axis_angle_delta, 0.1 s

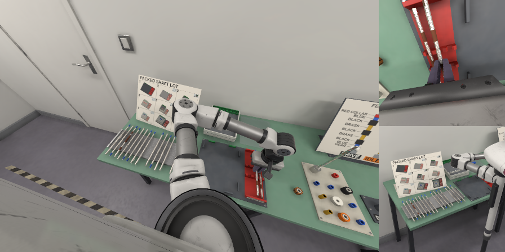R 568 -223 853, 1 0 -100, 0 100 0, 9. Base. Head 16 49. Camera 245 22 1446, 64 18 -75, 28 -96 0

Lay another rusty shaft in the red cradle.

position: 0.0 0.0 -1.4; rotation: -0.01 -0.03 -1.00 0.5; gripper: 0.0
base: 0.0 0.0 0.0
